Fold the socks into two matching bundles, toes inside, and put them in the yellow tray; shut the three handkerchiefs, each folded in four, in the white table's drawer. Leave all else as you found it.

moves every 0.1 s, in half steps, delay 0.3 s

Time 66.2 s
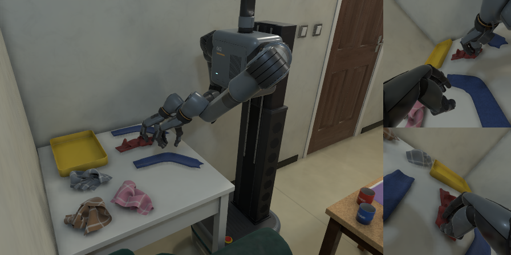C527 R449668547488599497402487482012t517533623i525561624m506561625r486561621e537629620 L479645498500600500598500478028t517476623i526431625m506431625r485430621e550548432

R500502500
R500502500
Rm500501500
R500502500
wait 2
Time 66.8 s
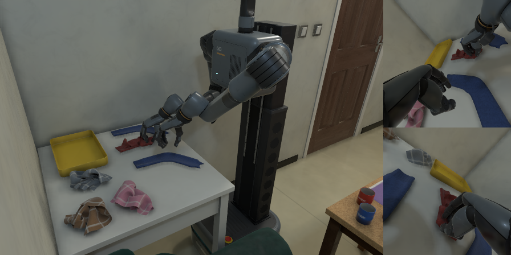C527 R449669547488599497402487482012t517533623i525561624m506561624r486561621e537629620 L479645498500600500598500478028t517476623i526431625m506431625r485430621e550548432

Rt500497500i500503500m500504500r500503500
R498502499t500491500i501510500m500511500r499509500
R496502500t500486500i502518500m500518500r499513500
R493502500t500482500i502524499m500524499r499516500
R492500498t500481500i502524499m500527498r499513500
R492500498t500481500i502517500m500529497r498518500
R494502499i501507501m500523497r499514500
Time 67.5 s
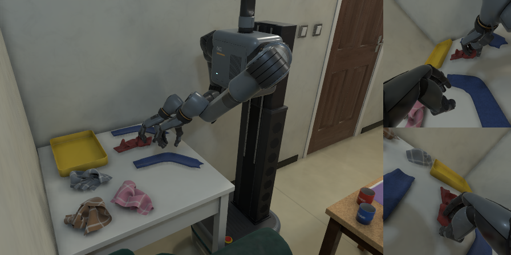C527 R448669547488599498402487482041t517520624i526578625m506577624r485574621e537630620 L479645498500600500598500478028t517476623i526431625m506431625r485430621e550548432

R496502500m500503501
R496502500m500491503
R494504499t500498500m500488503
R494504499t500498500
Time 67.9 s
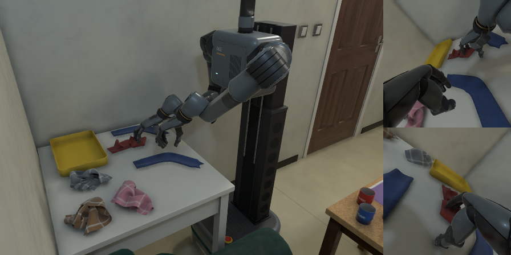C527 R447669546488599497402487482080t517503624i528593625m506605621r483591621e535630619 L479645498500600500598500478028t517476623i526431625m506431625r485430621e550548432

R494502499m500496501
R493502500
R493502500t501502500
R493502500m500498500
